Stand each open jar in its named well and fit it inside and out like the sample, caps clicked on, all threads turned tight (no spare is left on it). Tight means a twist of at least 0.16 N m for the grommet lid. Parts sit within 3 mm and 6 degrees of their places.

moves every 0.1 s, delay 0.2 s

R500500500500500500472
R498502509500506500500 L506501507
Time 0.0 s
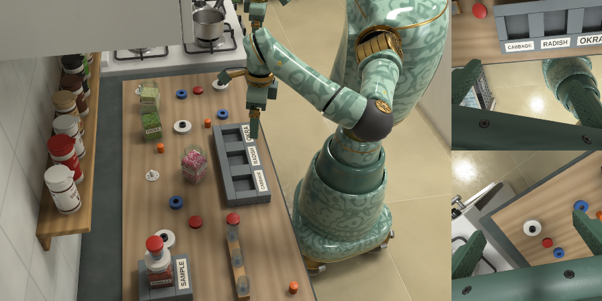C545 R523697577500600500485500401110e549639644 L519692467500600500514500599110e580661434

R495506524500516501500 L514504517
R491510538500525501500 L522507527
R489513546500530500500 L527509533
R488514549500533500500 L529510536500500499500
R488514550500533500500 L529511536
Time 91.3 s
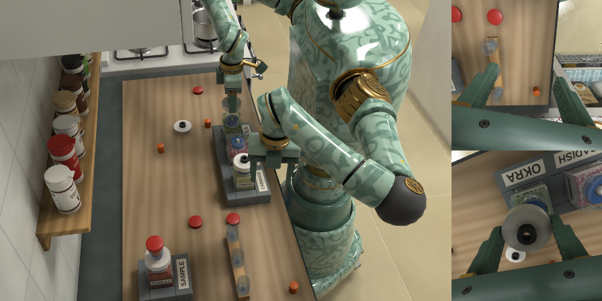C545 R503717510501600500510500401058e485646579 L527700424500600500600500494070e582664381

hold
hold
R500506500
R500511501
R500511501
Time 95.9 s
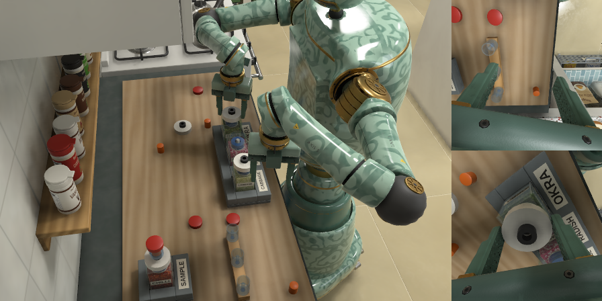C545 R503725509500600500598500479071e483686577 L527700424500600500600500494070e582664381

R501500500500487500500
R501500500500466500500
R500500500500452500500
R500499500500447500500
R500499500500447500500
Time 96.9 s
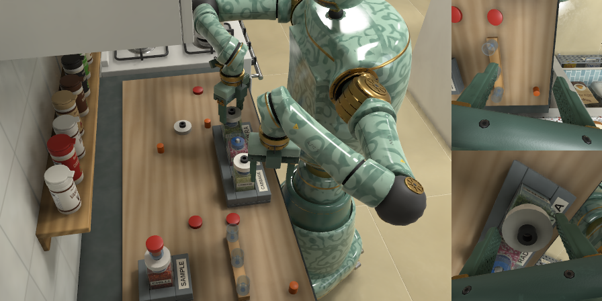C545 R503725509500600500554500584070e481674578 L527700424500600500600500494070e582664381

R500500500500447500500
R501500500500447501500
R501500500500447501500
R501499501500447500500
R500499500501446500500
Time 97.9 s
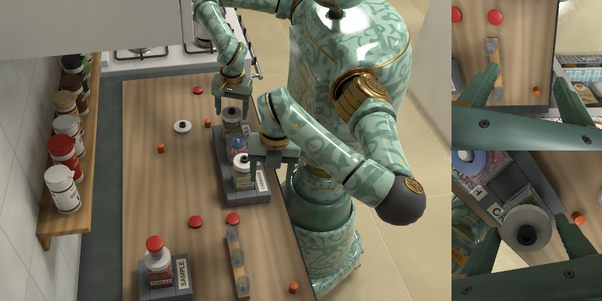C545 R503725509500600500401500516070e482658577 L527700424500600500600500494070e582664381

R500499500500447500500
R501500500500446500500
R501500500500447500500
R500499500500447501500
R500499500500458500500
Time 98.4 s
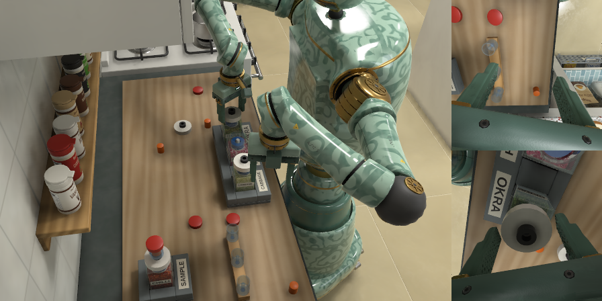C545 R503725509500600500426500433070e483652577 L527700424500600500600500494070e582664381

R501500500500479500500
hold
R500499501
R500499501
R500500500500500500483
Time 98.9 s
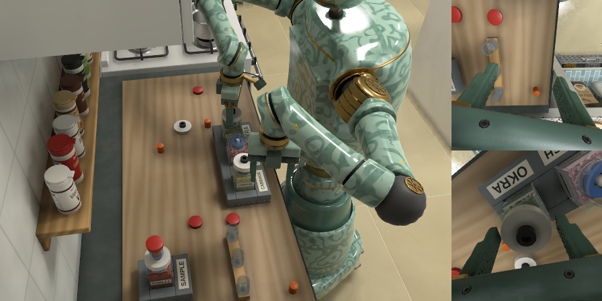C545 R503725509500600500484500401070e484649576 L527700424500600500600500494070e582664381

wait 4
R501501500
hold
hold
R500502500
hold
R500501500500512500500
R500501500500533500500
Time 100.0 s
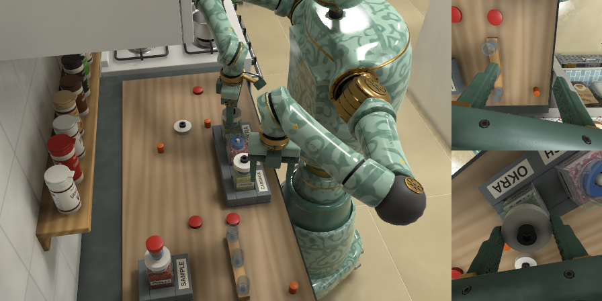C545 R503725509500600500484500401058e484649576 L527700424500600500600500494070e582664381

R500501500500548500500
R500501500500552500500
R500501500500553500500
R500501500500553500500
R500501500499554500500
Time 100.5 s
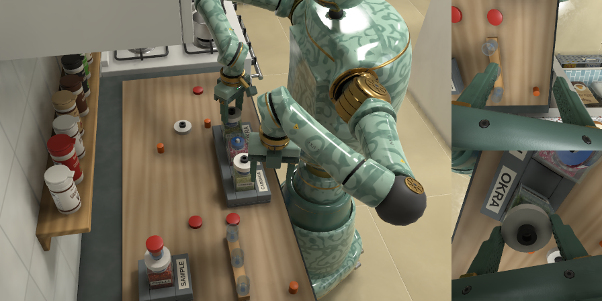C545 R503725509500600500431500427058e483652576 L527700424500600500600500494070e582664381

R500501500499553500500
R500501500499554499500
R500501500500554499500
R500501500500553499500
R500501500500553500500
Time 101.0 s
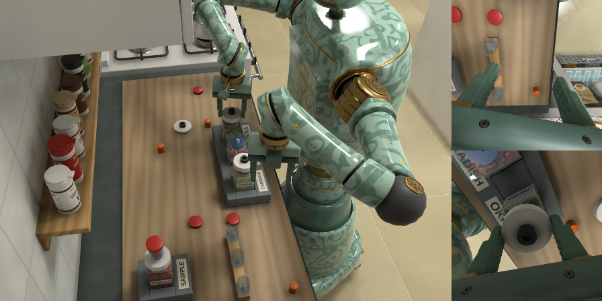C545 R503725509500600500401500516058e482658577 L527700424500600500600500494070e582664381

R500501500499553500500
R500501500499554500500
R500501500499554499500
R500501500499553499500
R500501500499553500500
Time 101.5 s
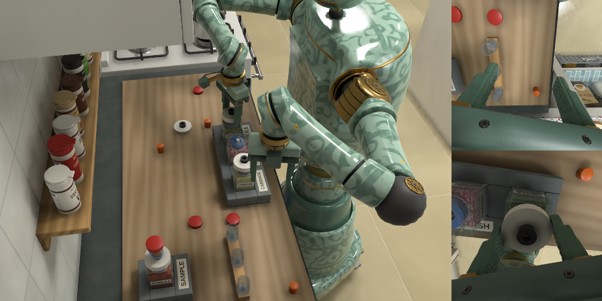C545 R503725509499600501458499591058e481664578 L527700424500600500600500494070e582664381

R500501499499553500500
R500501499499553500500
R500501500499553500500
R499501500499548500500
R499501500499537501500
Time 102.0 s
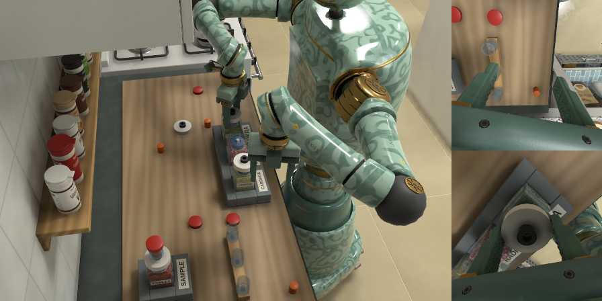C545 R503726509500600501551499586058e481672578 L527700424500600500600500494070e582664381

R499501500499530501500
R499501500500528501500
R499501500500522501500
hold
R499500500499504501500
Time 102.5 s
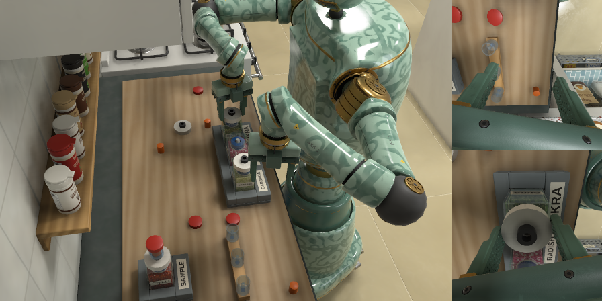C545 R503726509501600500594499534058e481678578 L527700424500600500600500494070e582664381

hold
hold
R499500500500501501520
hold
hold
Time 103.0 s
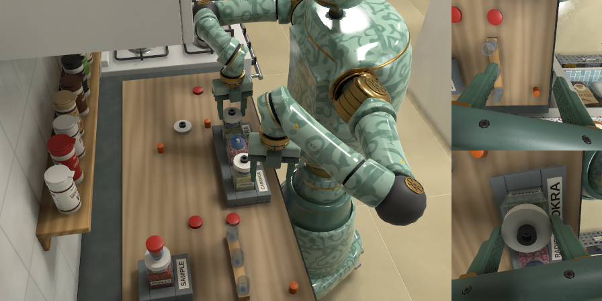C545 R503726509501600500597499525058e482679578 L527700424500600500600500494070e582664381

R500500500
R501492500500500500500
R501477500
R495470503500492500500
R485476507500479500500
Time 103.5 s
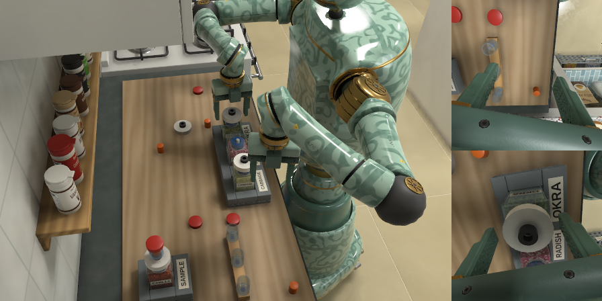C545 R503725509500600500597500525078e481678578 L527700424500600500600500494070e582664381

R476488511500468500500
R471500513500462500500
R470509514501459501500
R470513515501458501500
R470515514500458500500
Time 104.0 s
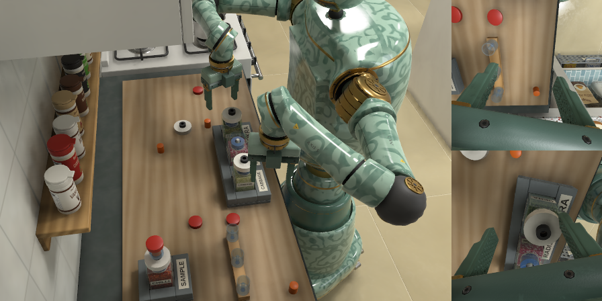C545 R494716513500600500579500562078e481668584 L527700424500600500600500494070e582664381

R470517514500458500500
R470520514500459501500
R470521514500459501500
R470524514500459501500
R470528514500459501500
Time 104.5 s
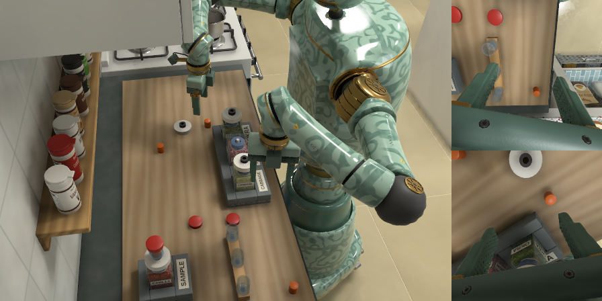C545 R477725520500600500513500599078e482666592 L527700424500600500600500494070e582664381

R475530512500465500500
R483529508500475500500
R491521504500486501500
R497509501
R500501500
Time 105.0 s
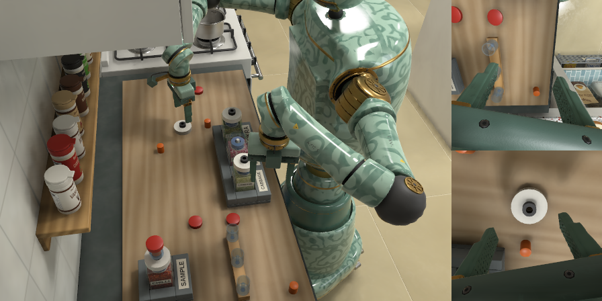C545 R464738526501600500453500588078e483670594 L527700424500600500600500494070e582664381

hold
hold
R501508500
R501517500
R501523500
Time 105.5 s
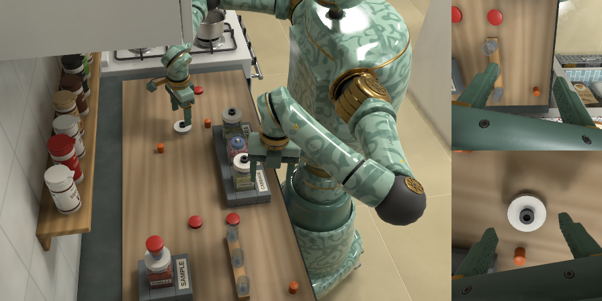C545 R462742526500600500446500584078e483671594 L527700424500600500600500494070e582664381

R500524501
R500520500
R501514500
R501507500
hold
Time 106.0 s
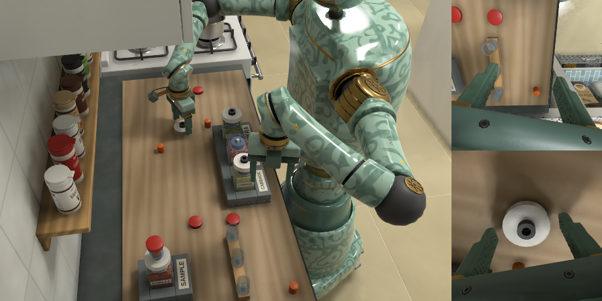C545 R462753526500600500446500584078e483677593 L527700424500600500600500494070e582664381

hold
hold
R500499500499500500476
hold
R501500500500500500500
hold
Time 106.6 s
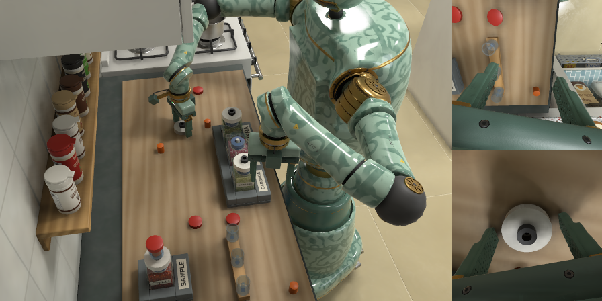C545 R462755526500600500446500584064e483679593 L527700424500600500600500494070e582664381

R501491500
R501474500500499500500
R502459498500495500500
R507451494500487500500
R513450489500477500500
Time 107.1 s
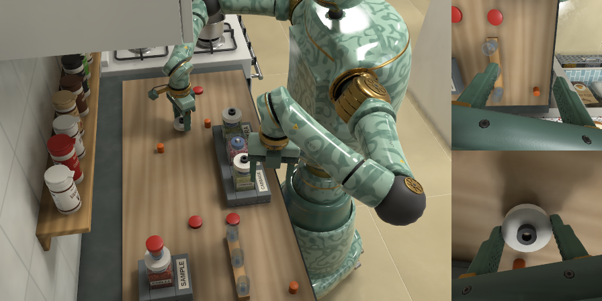C545 R462748526500600500445500584058e483676594 L526700424500600500600500494070e582664381

R519453483501467500500
R522461479501460500500
R523469478501456499500
R523477478500456499500
R524482478500456500500
